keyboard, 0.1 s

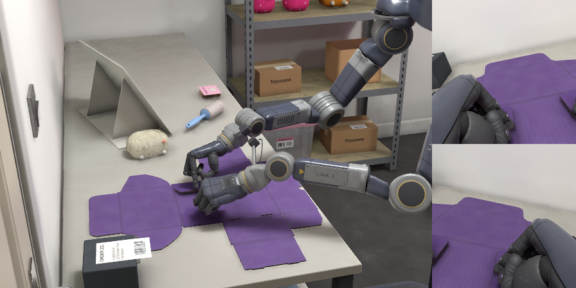R -80 769 1425, -25 83 -50, -95 -30 -3, 0, tips 21 44 80, 18 45 123, 6 43 74, -10 40 66, -23 39 59. L -56 769 1319, -43 83 36, 89 30 35, 0, tips 21 -43 80, 18 -44 123, 6 -43 75, -10 -40 66, -22 -39 60. Base. Camera 792, -1 41 91, 100 3 0

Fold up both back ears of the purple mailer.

R> a2 r13 w9 i1 L> d2 r13 s9 k1
